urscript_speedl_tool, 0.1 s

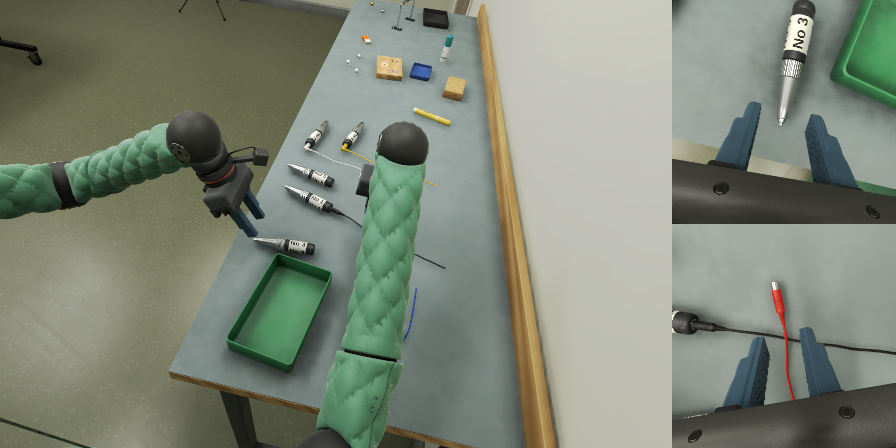R 145 598 595, -2 97 23, 98 7 -18, 28. L -109 599 540, 44 90 -7, -15 0 -99, 40. Camera 663, 7 73 67, 100 -9 0

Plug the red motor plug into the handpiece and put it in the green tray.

speedl(in_tool([0.002, -0.011, -0.001, 0.00, 0.00, 0.00]), a=5) # right
rq_move(190) # right
speedl(in_tool([-0.001, 0.006, 0.010, 0.04, -0.04, -0.01]), a=5) # left
rq_move(162) # left
